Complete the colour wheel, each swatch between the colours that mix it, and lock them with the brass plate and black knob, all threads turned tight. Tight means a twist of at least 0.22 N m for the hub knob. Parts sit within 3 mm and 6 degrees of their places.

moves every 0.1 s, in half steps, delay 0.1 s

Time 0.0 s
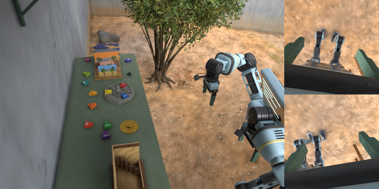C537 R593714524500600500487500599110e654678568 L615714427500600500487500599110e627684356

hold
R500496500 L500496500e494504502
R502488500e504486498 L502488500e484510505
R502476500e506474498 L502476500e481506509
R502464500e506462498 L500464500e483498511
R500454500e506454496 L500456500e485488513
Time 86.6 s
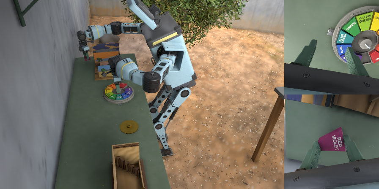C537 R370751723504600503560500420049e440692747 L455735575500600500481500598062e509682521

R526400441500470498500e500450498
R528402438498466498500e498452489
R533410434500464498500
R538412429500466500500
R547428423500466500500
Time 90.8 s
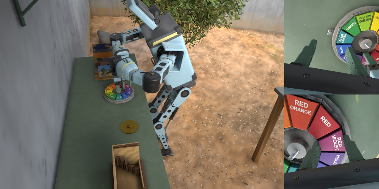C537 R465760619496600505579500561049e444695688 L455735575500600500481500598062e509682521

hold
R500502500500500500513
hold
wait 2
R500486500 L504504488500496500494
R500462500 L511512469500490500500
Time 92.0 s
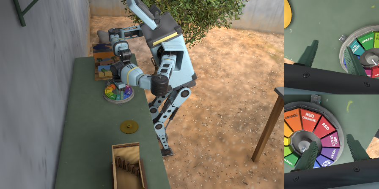C537 R464744627496600505579501562062e440686697 L459740561500600500445500584056e522684517

R480472620 L524530429500414500500
R482476623500500498500 L524530427500414500500
R482476621 L524530427500414500500
R480472620498500498500 L524530427500414500500
R480470620e527484636 L524530429500414500500
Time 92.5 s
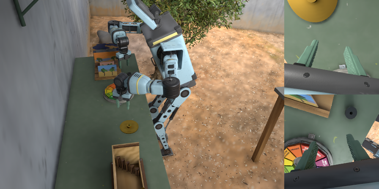C537 R459735658497600503579500562062e437682730 L466749541501600500402501518056e538687515

R480468620500500498500e539482634 L526530429500416500500
R480464620500500498500 L526532425500418502500
R481462618500500498500 L523530431500434502500
R481460618500500498500 L519524442500460500500
R481460618500500498500 L515516460500480500500
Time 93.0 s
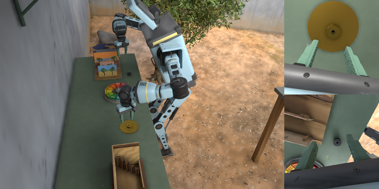C537 R454727687498600501579501562062e448679766 L472757524500600500413500451056e548688515

R481458618500500498500 L507508483
R481458616500500498500
R481456616
R484462601500500498500
R488470577
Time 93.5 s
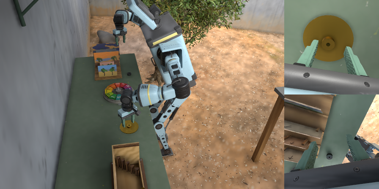C537 R449714721499600500579500562062e473679791 L475759517500600500420500440056e550688515

R493482545
R497494520
hold
hold
hold
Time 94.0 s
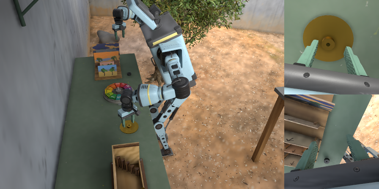C537 R448710732500600500579500562062e482680797 L474759517500600500420500440056e550688515

R500500500 L503504505
L505510509
L505518507
L504524503
L502524502
L500518500
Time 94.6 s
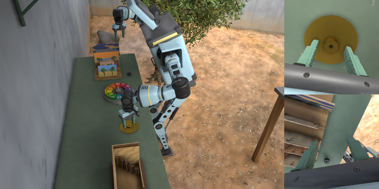C537 R448710732500600500579500562062e481680797 L475763518500600500420500440056e550688515

L500510500
hold
hold
L500500500500500498462
hold
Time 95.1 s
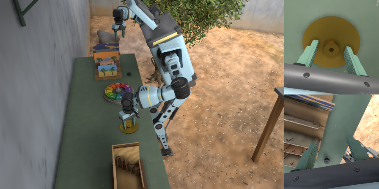C537 R448710732500600500579500562062e481680797 L476765518500600500420500440056e549688515

hold
hold
hold
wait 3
L499480508
L495462521
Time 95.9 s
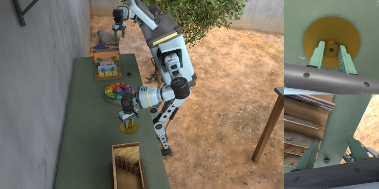C537 R448710732500600500579500562062e481680797 L476765518501600500420501440029e549688515

L483456554
L475460589
L471470607
L468478610500500502500
L468484610e429498501
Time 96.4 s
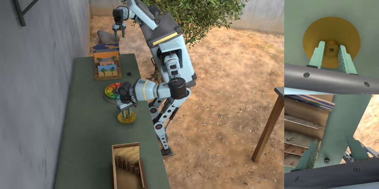C537 R448710732500600500579500562062e481680797 L471756535501600500420500440029e543688515

L470482611e416494507
L470478611e413496510
L472480613e406500517
L470476613e399492524
Re500498500 L470474611
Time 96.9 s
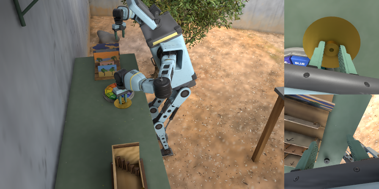C537 R448710732500600500579500562062e481680797 L463752565500600499420499440029e521688517

L470470609
L470468611
L472478609
L471486603
L480506576
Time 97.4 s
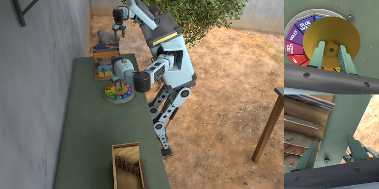C537 R448710732500600500579500562062e482680797 L454745595500600499420499440029e493685529

L489520543
L495516517
hold
L500498500
hold
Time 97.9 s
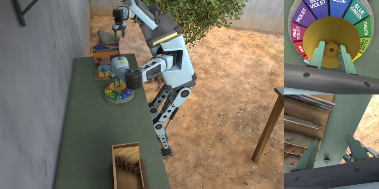C537 R448710732500600500579500562062e482680797 L451748606500600500420499440029e483687537

L502500498
L502508498
L504518499e500504500
L502522500e500506500
L500522500e500508502
L500522500e500510500
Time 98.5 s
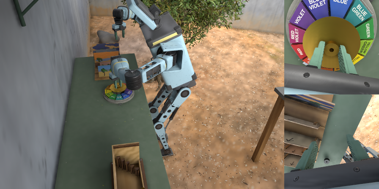C537 R448710732500600500579500562062e482680797 L452752606499600500420499440030e484688536

L500520500e497510504
L502514500e500508500
L500510500e500504500
hold
hold
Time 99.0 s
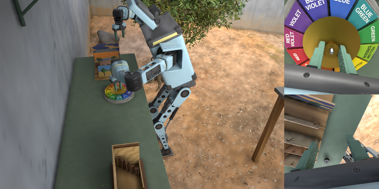C537 R448710732500600500579500562062e482680797 L452757606500600500420499440029e483691537

hold
L500498500
hold
hold
hold
L500500500500500500515
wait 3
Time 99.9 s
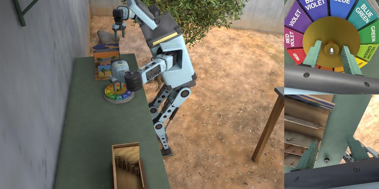C537 R448710732500600500579500562062e482680797 L452757606500600500420500440044e483691537

L500492500
L502474500
L506454513500490500520
L513440543500470500500
L519442572500450500500
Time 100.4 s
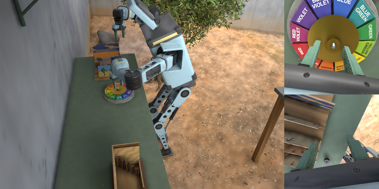C537 R448710732500600500579500562062e482680797 L452750608500600500424499435054e483689537

L524462591500436500500e443478564
L528484600500430498500e439488575
L528496602502428498500e442496584
L528500604502428500500
L528504604502426500500
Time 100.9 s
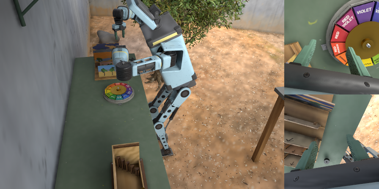C537 R448710732500600500579500562062e482680797 L459743633500600500474500403064e469684554

L528512602502426500500
L528522600502426498500
L527534596500428498500
L524548587500432500500
L520558576502444500500
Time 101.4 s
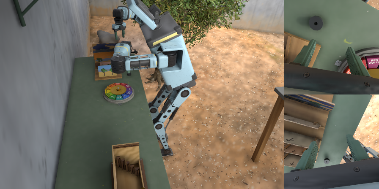C537 R448710732500600500579500562062e482680797 L466749660500600499540499408064e458688581

L514554553502466500500
L509540532500484500500
L504518515
hold
hold
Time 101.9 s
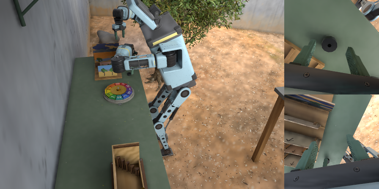C537 R448710732500600500579500562062e482680797 L469759670500600499559499420064e457696595

L496506499502518500500
L492512501502534500500e500494498
L494520501500530500500e500500502
L496524501500518500500
L500526500
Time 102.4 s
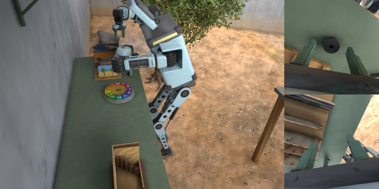C537 R448710732500600500579500562062e482680797 L468762671500600500543500410064e457695595

L500518500500502502460
L500512500500500502460
L500504502500500500460
hold
hold
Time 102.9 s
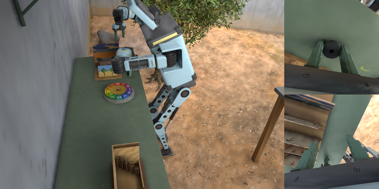C537 R448710732500600500579500562062e482680797 L468766671500600500542500409034e457698596

hold
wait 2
L499476494500498500500
L496452485500492500500
L488444451500478500500
L479450418500462500500
